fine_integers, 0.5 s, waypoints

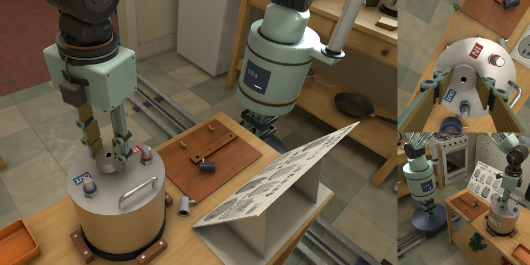R 920 170 245, 0 0 -100, -37 93 0, 54. Camera 1094 581 720, -54 -49 -69, -73 68 9
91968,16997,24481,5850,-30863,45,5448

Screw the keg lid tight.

91984,16978,24403,5984,-30837,46,6675
